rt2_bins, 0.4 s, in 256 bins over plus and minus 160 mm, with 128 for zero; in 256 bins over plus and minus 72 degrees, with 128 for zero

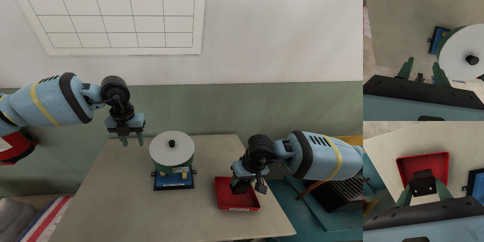R 356 -261 120, 0 -1 -100, -3 100 -1, 56. L 447 166 280, 1 0 -100, 1 -100 0, 50. Base. Camera 119 -4 623, 80 -4 -60, -4 -100 0

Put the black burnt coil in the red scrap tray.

0 128 128 128 128 128 128 149 118 182 129 128 128 128 140 128 128 128
